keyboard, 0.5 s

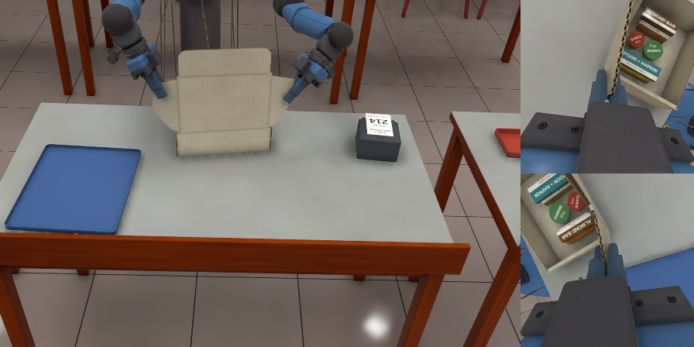R -225 833 1356, 47 88 -9, -18 0 -98, 6. L 121 867 1417, -62 71 -34, -49 0 87, 6. Base. Camera 1045, 3 63 78, 100 -5 0

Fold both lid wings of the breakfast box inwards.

R> d6 w15 e20 x6 L> a13 w16 q20 x5
